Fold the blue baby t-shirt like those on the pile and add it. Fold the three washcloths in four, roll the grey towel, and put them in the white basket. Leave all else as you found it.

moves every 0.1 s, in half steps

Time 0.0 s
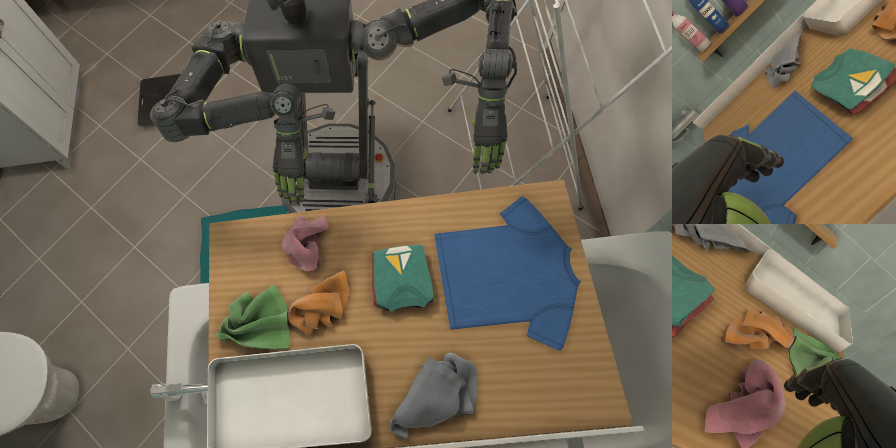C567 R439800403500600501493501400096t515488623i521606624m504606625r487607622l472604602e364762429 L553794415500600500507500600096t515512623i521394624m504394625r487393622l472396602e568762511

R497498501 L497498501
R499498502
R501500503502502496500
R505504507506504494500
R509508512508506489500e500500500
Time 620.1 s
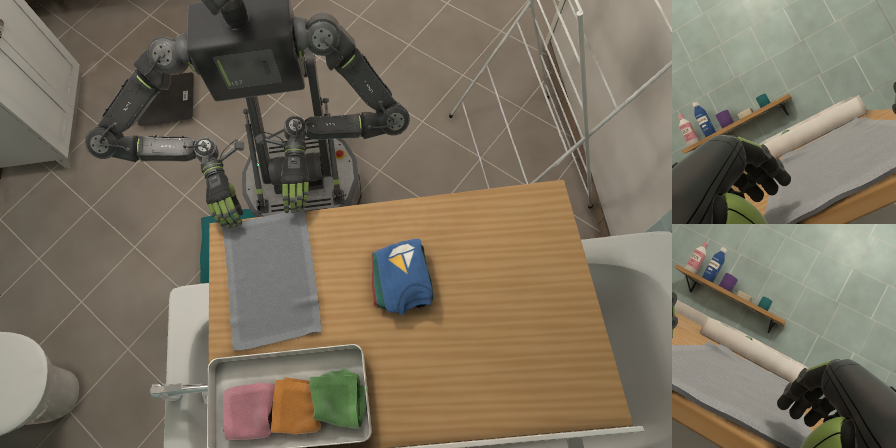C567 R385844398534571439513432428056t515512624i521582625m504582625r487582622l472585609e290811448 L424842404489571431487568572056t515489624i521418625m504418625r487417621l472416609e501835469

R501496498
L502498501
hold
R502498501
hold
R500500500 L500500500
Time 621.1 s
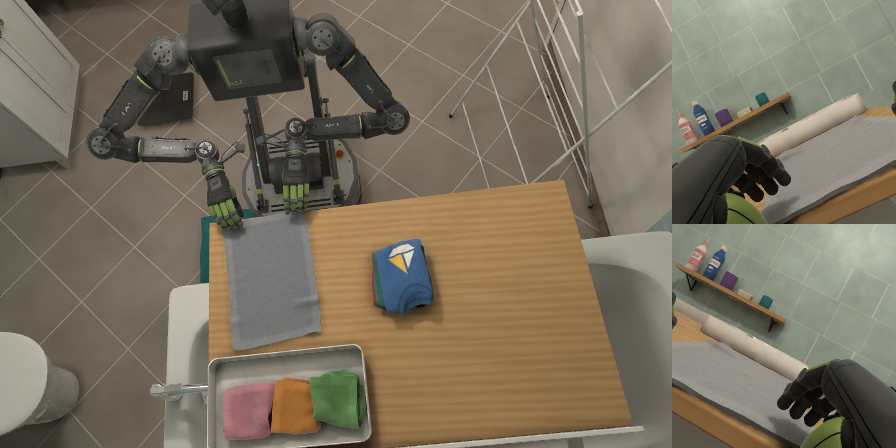C567 R385846397534571439513432428056t515512624i521582625m504582625r487582622l472585609e290812448 L424844404489571431487568572056t515489624i521418625m504418625r487417621l472416609e501836469

R501508503 L501508503
R500506500 L499506502
R500506500 L500506500
R499504502 L501504503
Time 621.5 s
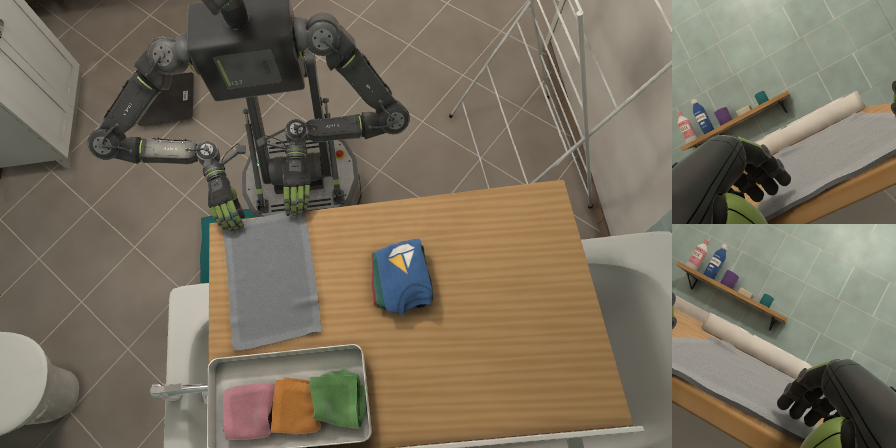C567 R385848397534571439513432428056t515512624i521582625m504582625r487582622l472585609e291813448 L424846404489571431487568572056t515489624i521418625m504418625r487417621l472416609e501836470

L501502503
hold
hold
hold
L502500501
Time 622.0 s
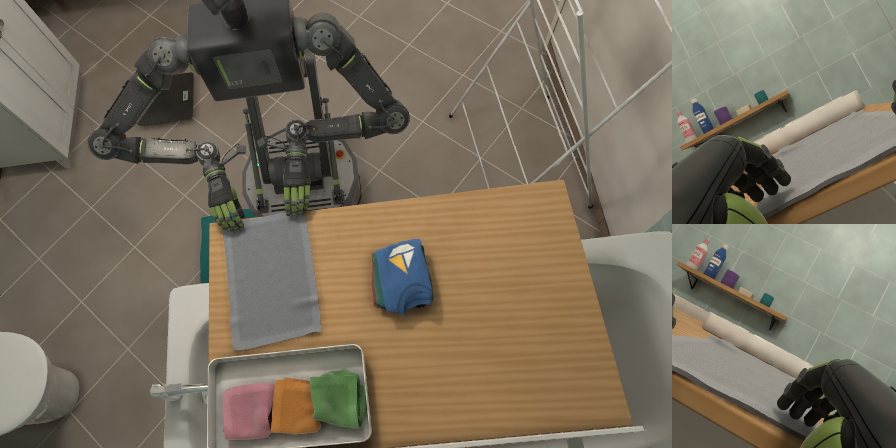C567 R385849397534571439513432428056t515512624i521582625m504582625r487582622l472585609e291813449 L424847404489571431487568572056t515489624i521418625m504418625r487417621l472416609e501836470

hold
L499500502
hold
hold
L502500501
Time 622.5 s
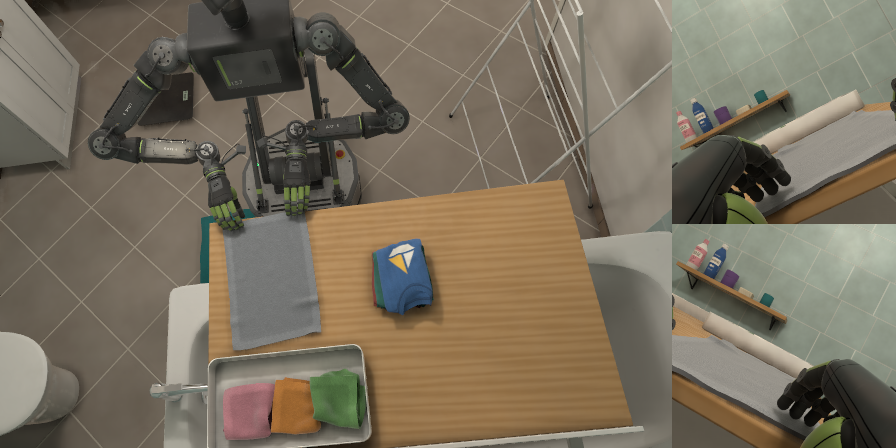C567 R385848397534571439513432428056t515512624i521582625m504582625r487582622l472585609e291813449 L424847404489571431487568572056t515489624i521418625m504418625r487417621l472416609e501836470

L502502501
hold
hold
hold
L501500503
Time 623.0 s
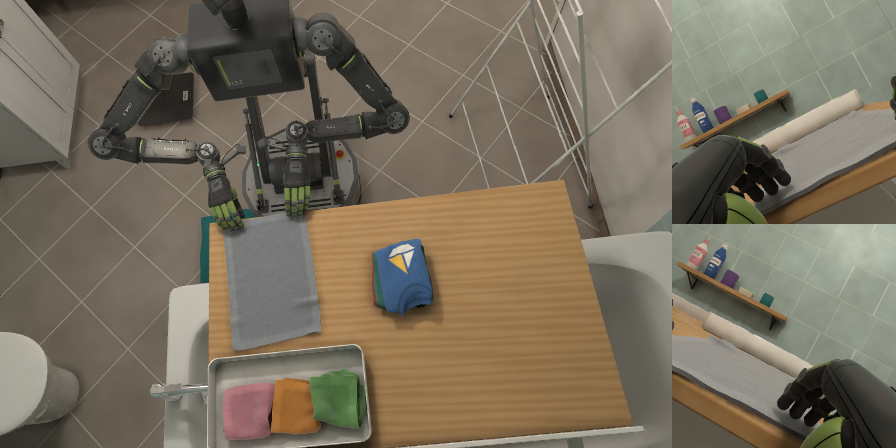C567 R385848397534571439513432428056t515512624i521582625m504582625r487582622l472585609e291813449 L424848404489571431487568572056t515489624i521418625m504418625r487417621l472416609e501836471

L501502503
hold
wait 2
L500500500
hold
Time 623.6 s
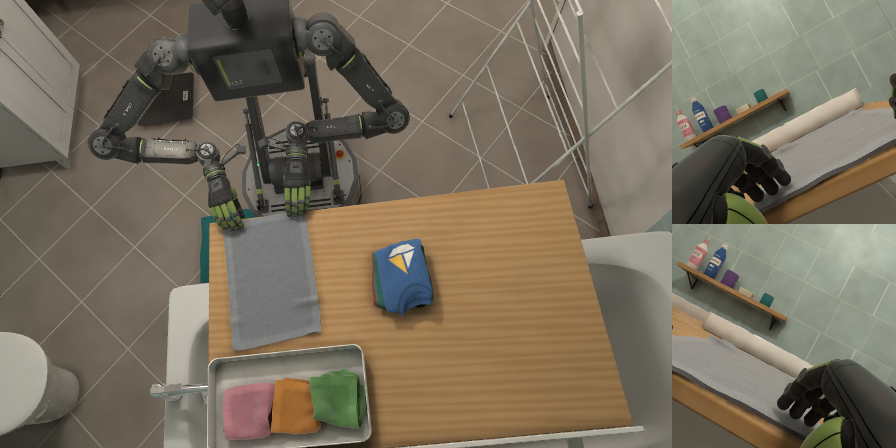C567 R385848397534571439513432428056t515512624i521582625m504582625r487582622l472585609e291813449 L424849404489571431487568572056t515489624i521418625m504418625r487417621l472416609e501837471

L499500502
hold
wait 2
R501498507499502502500 L501498503500502500500
R501498512499506502500 L502498505500504500500
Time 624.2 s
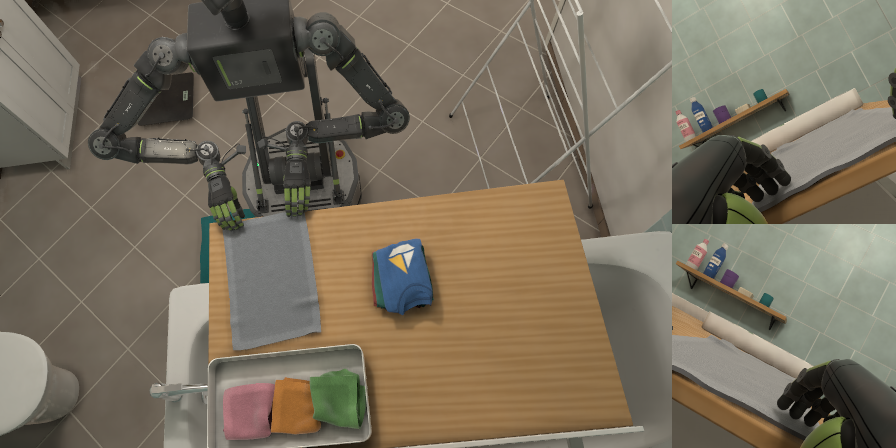C567 R385848397534571439513432428056t515512624i521582625m504582625r487582622l472585609e291814449 L424849404489571431488568572056t515489624i521418625m504418625r487417621l472416609e501837471

R500498513500506500500 L501498507500506500500
R500498513500506500500 L501498507500506500500
R499498515500506500500 L500498504500506500500
R500498516500506500500 L500498504500506500500
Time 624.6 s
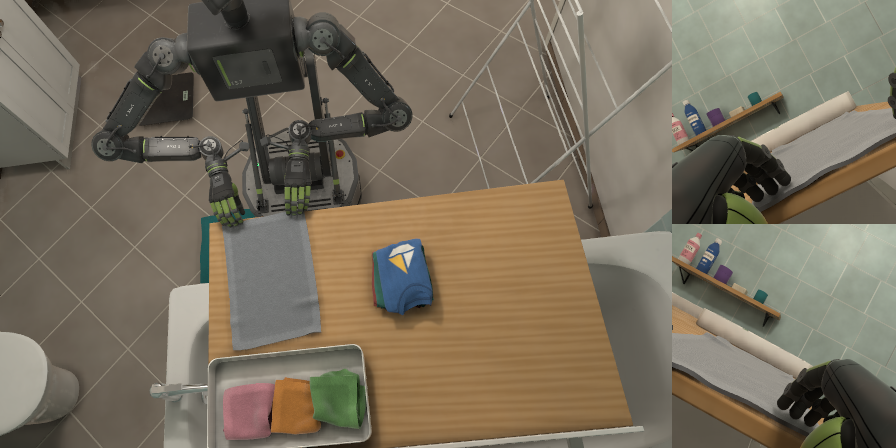C567 R385848400531572437509432427056t515512624i521582625m504582625r487582622l472585609e292816449 L424849405486572432491568573056t515489624i521418625m504418625r487417621l472416609e503835472

R500498513498506499500 L502498505500506500500
R501498512498506499500 L501498507500506500500
R500500509 Le506492497
hold
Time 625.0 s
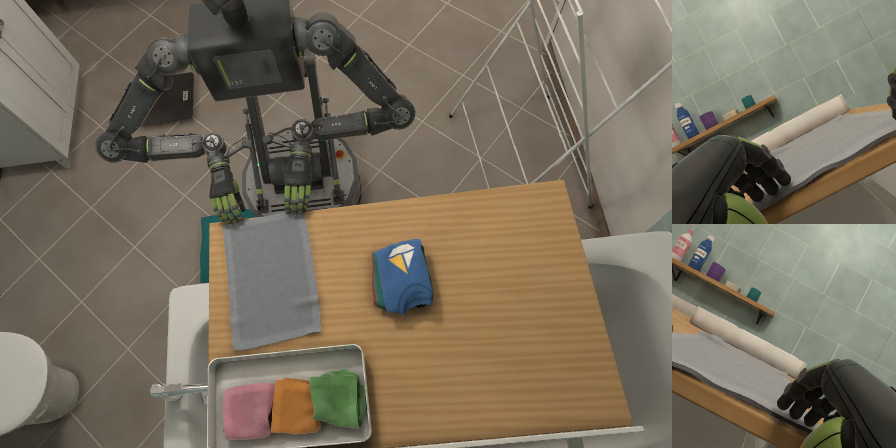C567 R385848402529571436506432427056t515512624i521582625m504582625r487582622l472585609e293819449 L424849406483572432494568573056t515489624i521418625m504418625r487417621l472416609e505834472

L500500500
L500500500
hold
hold
R500496496500498500500 L500496500500498500500
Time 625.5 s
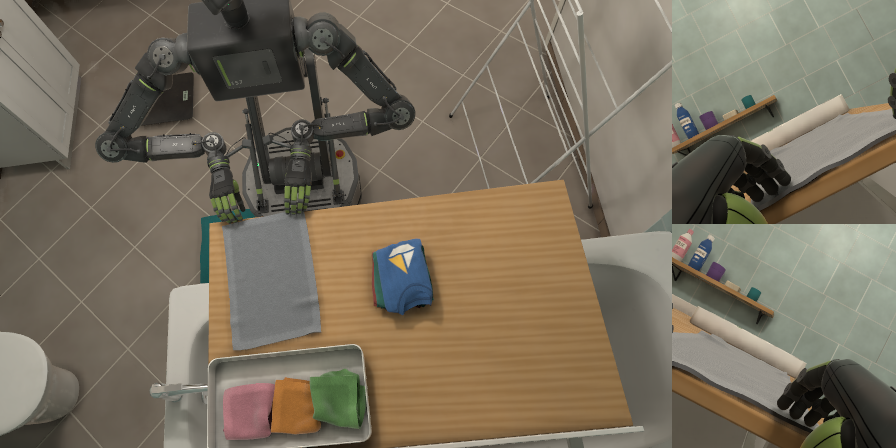C567 R385849402529571436506432427056t515512624i521582625m504582625r487582622l472585609e293818449 L424849406483572432494568573056t515489624i521418625m504418625r487417621l472416609e505833472

R501494489500494500500e495484493 L501492498500496500500
R502492488500494500500 L502490496500494500500
R502494488500494500500 L500492496500494500500
R502498483500492500500 L499496493498492499500
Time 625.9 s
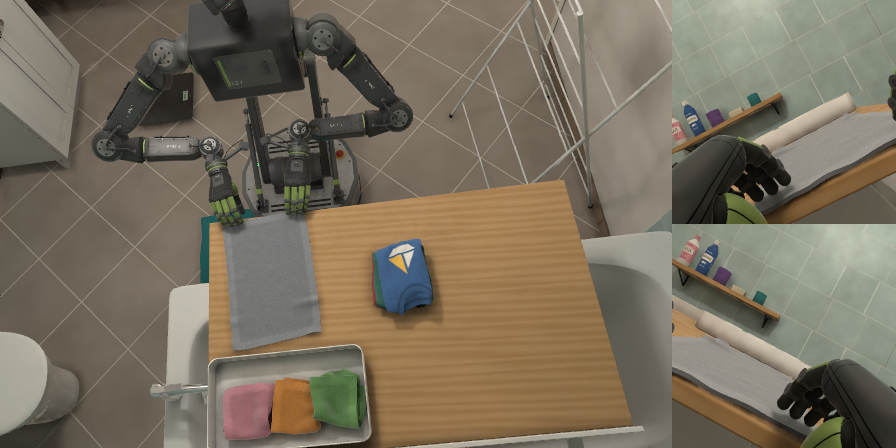C567 R385848399532571437510432428056t515512624i521582625m504582625r487582622l472585609e292816448 L424848404486572432490568573056t515489624i521418625m504418625r487417621l472416609e504835471

R502502479500490500500 L499500493498490499500
R500506487 L500504496500492500500
R499508497 L500506500
R501508503 L501508503
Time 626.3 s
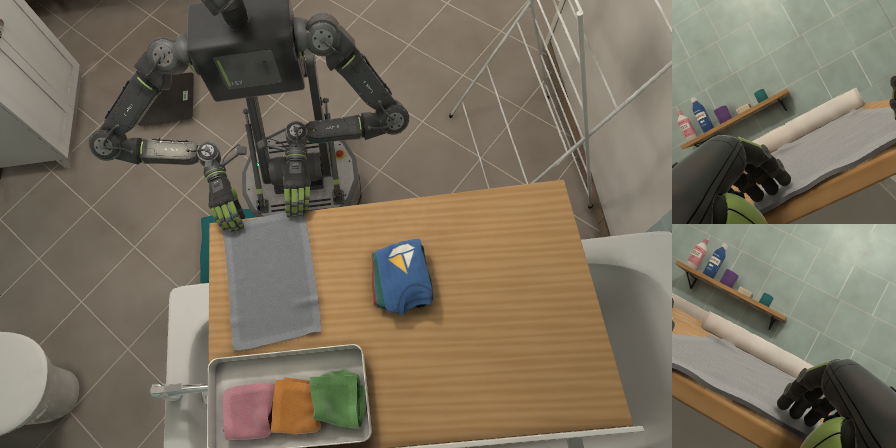C567 R385849397534571439512432428056t515512624i521582625m504582625r487582622l472585609e291814448 L424849403490572431487568572056t515489624i521418625m504418625r487417621l472416609e501837470

R501506503 L501508503
hold
Rr501500500
hold
R500500500
Lr500501501
R502502501 L500502500
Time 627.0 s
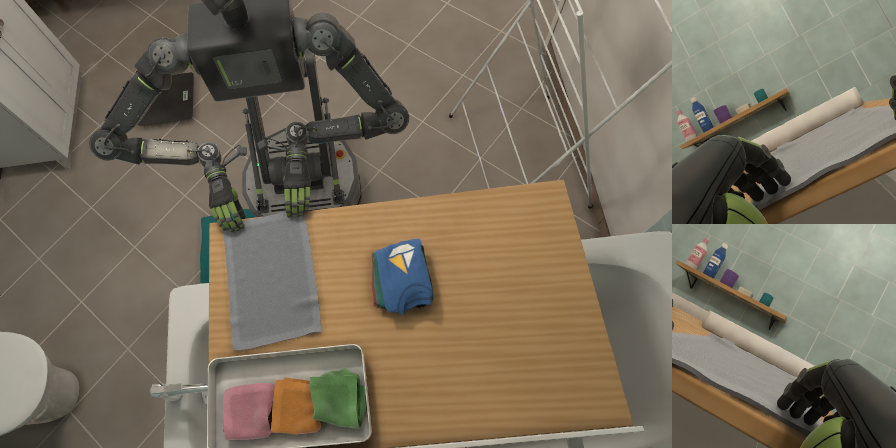C567 R385850397534571438512432428057t515511624i521582625m504583625r488583622l472585609e291815449 L424850403490571431487568572057t515489624i521418625m504417625r487417622l472416609e501837471

R502504501 L500504500
Lm500502500
Rr500498500
Rm500498500
hold
Rr499498499 Lm500503500r500502499
R500502504502502501500m500497500 L501502503502504501500
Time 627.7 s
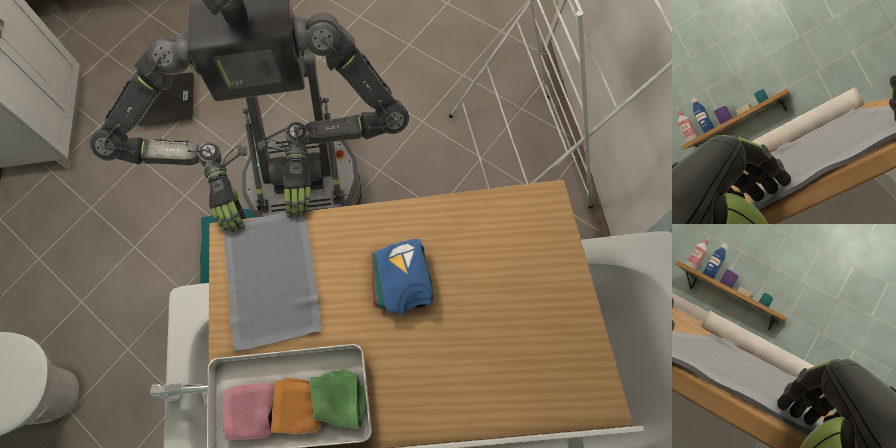C567 R385850397534571438512431428057t515511624i521583625m504583625r488584622l472585609e291815449 L424850404490571430487569572057t515489624i521417625m504417625r487416622l472416609e501837471

R499502511502504501500 L500502504502506501500
R499502515502506501500r500498500 L499502506502506501500
R500500516502506501500m499496500 L501502507502506501500m500504500r501502500
R500500516501506498500r500497501 L501502507500506500500
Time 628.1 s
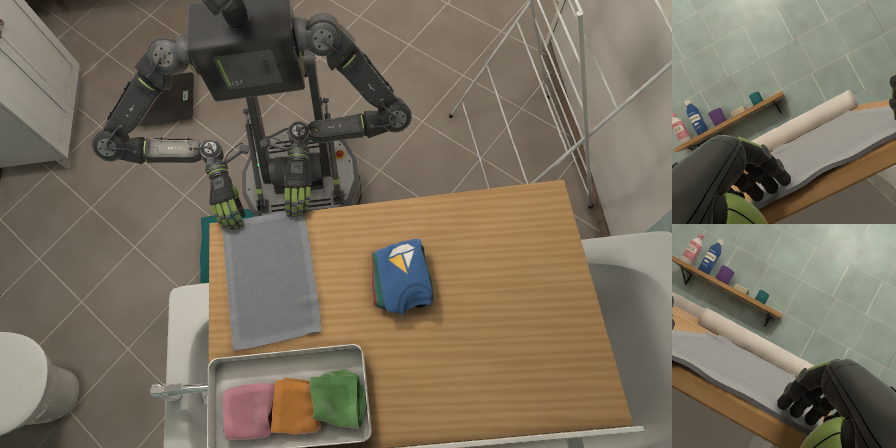C567 R385850399531571437510432428057t515511624i521583625m504584625r487583621l472585609e292817449 L424850404487571431490568572057t515489624i521417625m504416626r488417621l472416609e503836472

R500502516501506498500 L499502506500506500500
R499502515502506501500m500496500 L499500506502506501500m500505499
R499502515502504501500e506504497 L499500506502506501500
Rr501497500 Lr500502500
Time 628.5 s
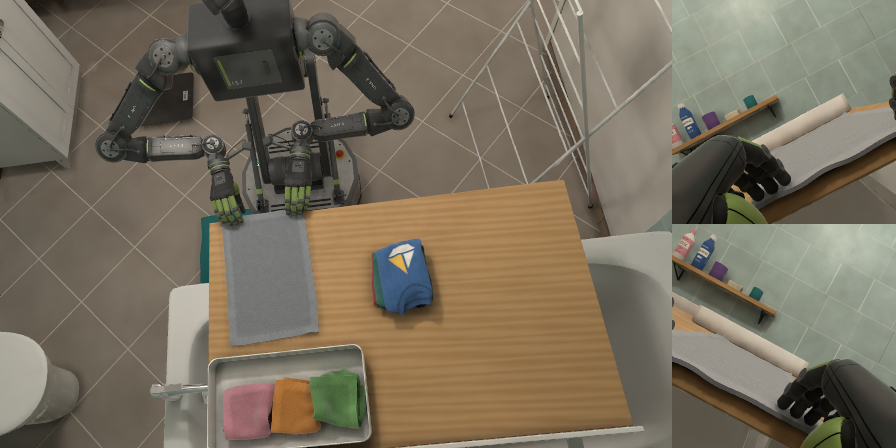C567 R385850402529571436507432427057t515511624i521583625m503583626r487583622l472585609e293818449 L424850405484571432494568573057t515489624i521417625m504417625r488417621l472416609e505834473

R500502504501502498500
Rm501495499 Lr499502501
Rr500497499
R501502503502500501500t500505500i500495500m500492499r500494499l500496500 Lt500495500i500505500m500507500r499506500l500504500
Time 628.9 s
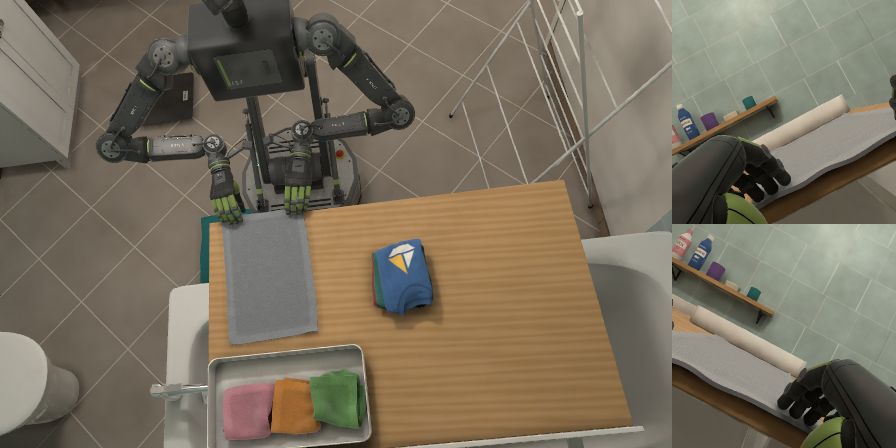C567 R384850402529571435506431428056t515511624i521583625m504582625r488582622l472584609e293819449 L424850406484571432494569573056t515489624i521418625m504418625r487418622l472416609e505834473

R501500503m500494500r500495500 L499500502m500505500
R502498501t500505500i500495500m499500500r500495500l500496500 L500498500t500495500i500505500m500500501l500504500
R500498500t500504500i500495500m500501500r500495500l500496500 L500498500t500496500i500505500m500499500r500505500l500504500
R500496500t500504500i500495500r500495500l500496500 L501496498t500496500i500505500r501505500l500504500
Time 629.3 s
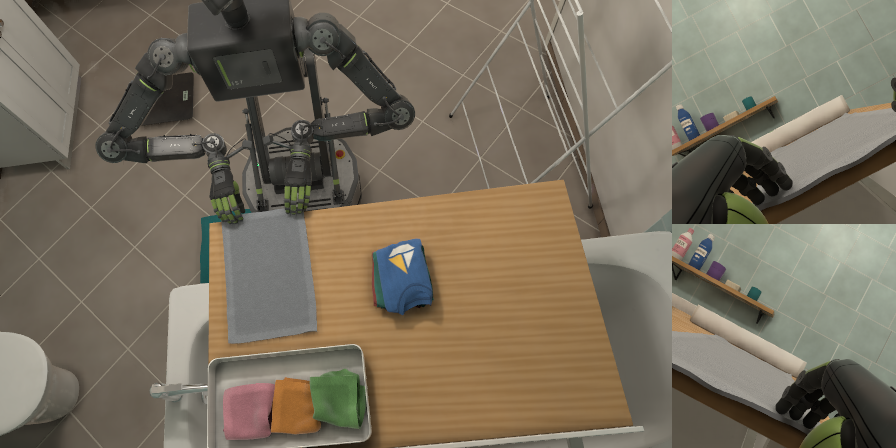C567 R384849402528571436506432427047t515517624i521577625m504581625r488579622l472578609e294818449 L424849405484571432494568573047t515483624i521423625m504419625r487421622l472422609e505834472

R501496498t500504500r500495500l500496500 L501496498t500496500i500505500r501505500l500504500
R503496499t500503500i500495500r500495500l500496500 L501496498t500497500i500505500r500506500l500504500
R502494501t500503500r500495500l500496500 L500494500t500497500i500505500r500506500l500504500e503492495
R500494500t500503500i500495500r500495500l500495500 L500494500t500497500i500505500r500506500l500504500e501492494
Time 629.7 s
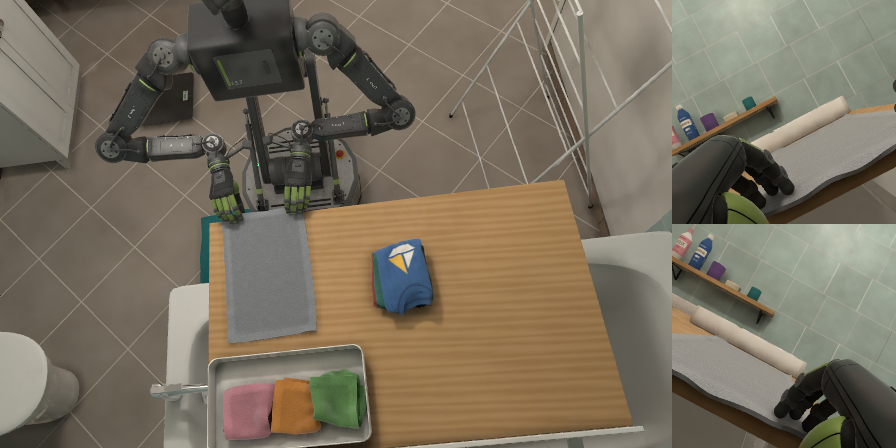C567 R385848402528571436506432427041t516521624i521572625m504581625r488575622l472573609e294818448 L424848405484571432494568573040t515479624i521429625m504418625r487426622l472427609e505833472

R501494498t500503500i500495500r500495500l500495500 L501494498t500497500i500505500r500506499l500505500
R501494498t499503500i500495500r500494500l500495500 L501494498t500497500i500505500r500506499l500505500
R500492500t499503500i500495500r500494500l500495500 L500494500t500497500i500506500r500506500l500505500
R500492500t500498500i500495500r500494499l501494500 L500492500t500502500i500506500r500505500l500506500
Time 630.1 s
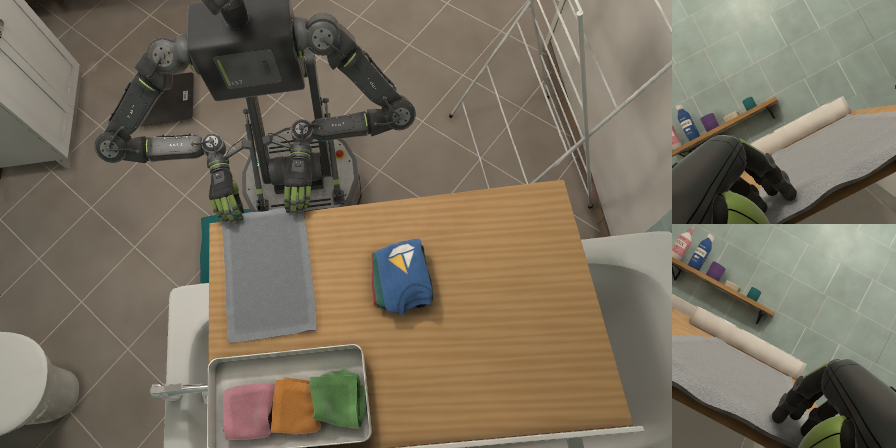C567 R385848401528571436506432427035t515524624i521568625m504581625r488570622l472568609e293817448 L424847405484571432494568573035t515476624i521434626m504418625r487431622l472432609e505833471

R501494498i500495500r500494499l501494500 L499492497i500506500r500505500l500506500
R501494498i500494500r500494500l500494500 L499494497i500506500r500506500l501506500
R501492498t500499500i500494500r500495500l500495500 L501494498t500501500i500506500r500505500l501506500
R501492498i500494500r500495500l500494500 L501494498i500506500r500506500l500506500
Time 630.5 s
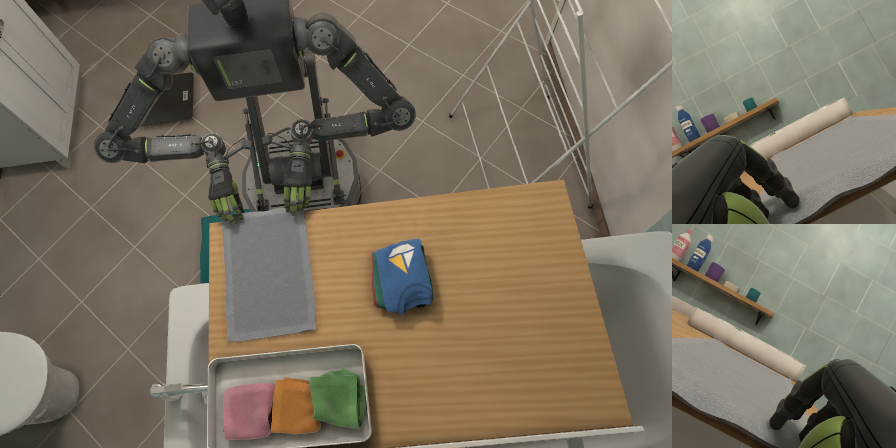C567 R385846400528571436506432427035t515522624i521561626m504581625r488564622l472560609e293817448 L424846404484571432494568573034t515479624i521441626m504418625r487437622l473440610e505832471

R499494497i500494500r500494500l500494500 L499494497i500507499r500506500l500506500
R500494496i500494500r500495500l500494500 L500494496i500507499r500506500l500506500
R500494496i500493500r500494500l500494500 L502492496i500506499r500506499l500506500
R501494498i500493499r500494499l500494500 L501494498i500505500r500507499l500506500
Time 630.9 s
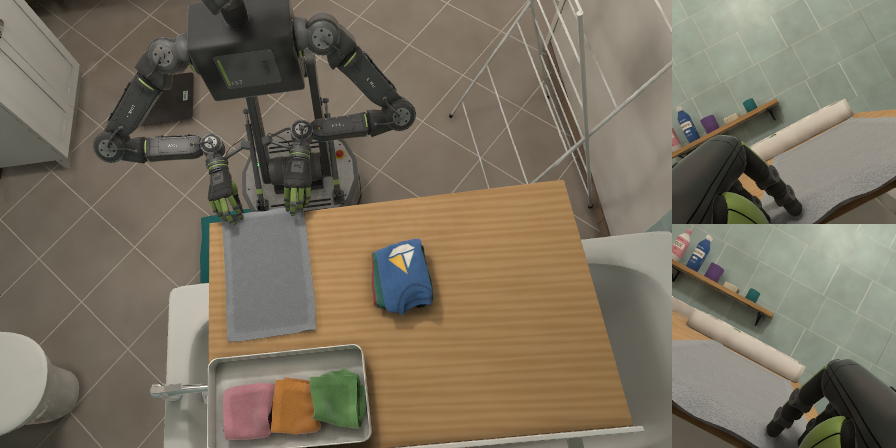C567 R385845399528571436506432427031t515522624i521553626m504581625r488557622l472552610e293816447 L424845403484571432494568573029t515479624i521450625m504418625r487445622l472448610e505832470

Ri500493498r500494500 L501496498i500504499r500506500
Rt501515497i499492496m500496499r500504500l500510500 Lt500493499i500502499m500502499r500494500l500491500
R500498500t502530491i498487493m500491498l501513500 Lt501480496i499507497m500506499l501488499
Rt504539485i498483491m500488498l501510499 Lt500494500i500498501m500505500r500506500l500501500
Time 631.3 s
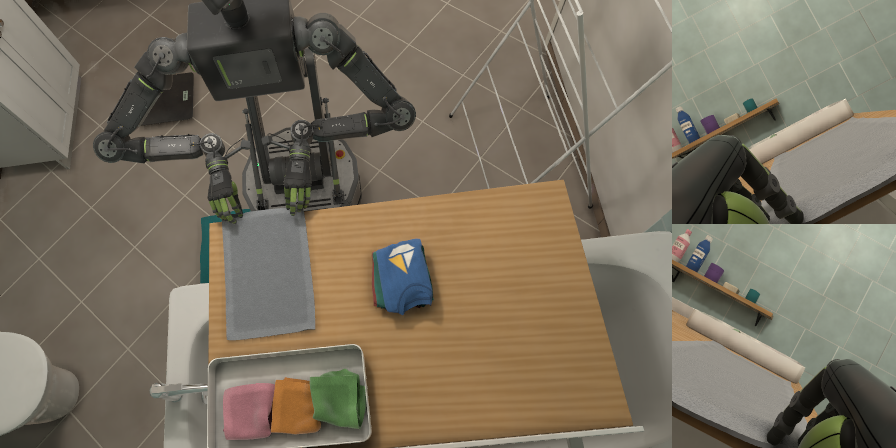C567 R385845399528571436506432427015t515532623i518547623m504575624r488559622l472560610e293816447 L424845402484571432494568573013t515468623i520458622m504422625r487442622l472442609e505832470

Ri499482491m500490498r500501500l500503499 Lt500498501m500504501r500505500l500506500
R500500500t505532485i501480490m500493499r500497500l500498500 Lt500498502m500504501r501506499l501506500
Rt505530486i498478489m500495499r500495500l500496500 Lt500496501m500505500r501506499l501504499
Rm500495499r500495500l500495500 Lt500495500m500505500
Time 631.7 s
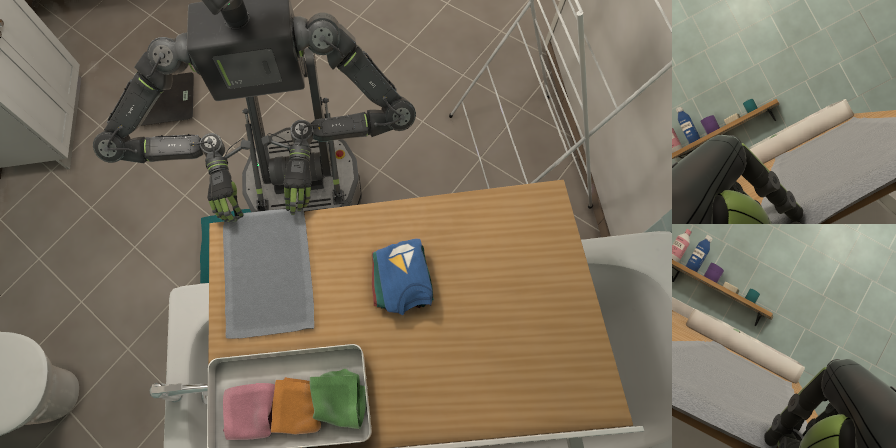C567 R385845399528571436506432427000t511550617i521543623m504566623r487556622l472558609e293816447 L424844402484571432494568573011t515467625i521454624m504427625r487449622l472450609e505832470

Rt507518492r500495499l500495500 Lt500493500m500505500
Rt507516492m500495499r500495499l500496500 Lt500493500m500505500r500501499
Rt508517491l500497500 Lt500493500m500505500
Rt508517491m500495499r500495499l500497500 Lt500492500m500505500
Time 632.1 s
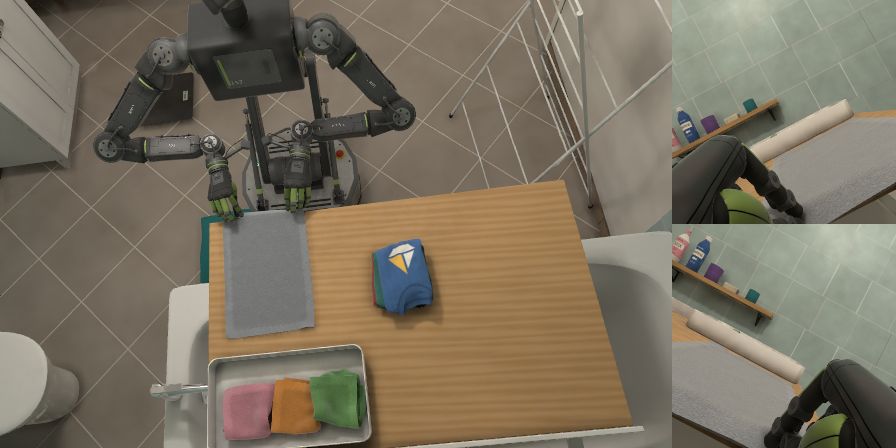C567 R385845399528571436506432427000t511551617i521543623m504564623r487554623l472553609e293816447 L424845402484571432494568573004t515462626i521452625m504434625r488452621l472451609e505832470

Rr501493497 Lt500491499m500505500
R499500502498500499500t507513493i498488493m500497499r501496497l500501500 L499498502497500501500t500507499i501485501m500499500r500482500l500485501
R498498504496500500500t505496502i500506501m500503501r501507499l497511501 L499498502495500502500t501522498i501474500m500488499r500464500l500473501
R500500504493500501500t504474507i501526504m500510502r500520501l499522501 L501498503493500501500t501523499i500476500m500487500r502466498
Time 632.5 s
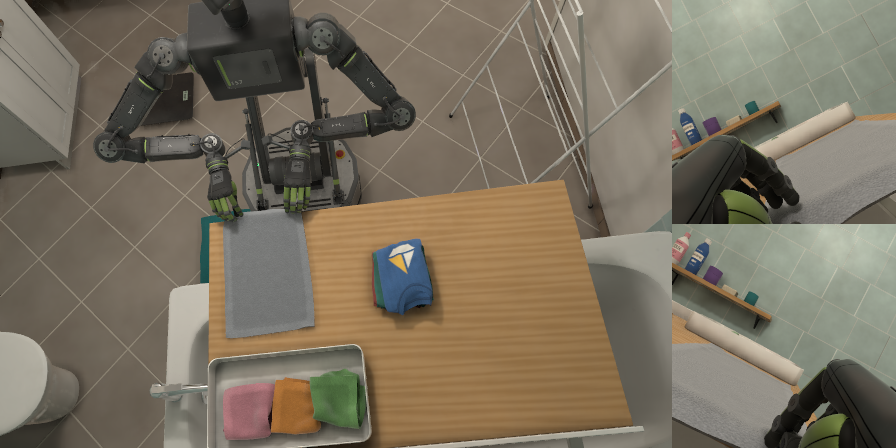C567 R385845399528570434506430429000t511551618i521544623m504566624r487557621l470558610e293816448 L424844402483570430493570571026t515472625i522433626m504429625r487427622l472432611e505832470

R500500504491500500500t502466507i501531504m500511502r501517500l501522500 L500500504491500500500r501484499l501487499
R500500504489500499500t504463506i501528502m500509501l502515499 L499502506489500499500r500501500l501493499
R500502504489500499500t503479501i499515499r500508500l502508499 L499502506489500499500
R500502504489500499500t502495500i499506499m500501500 L500502504489500499500r499504501
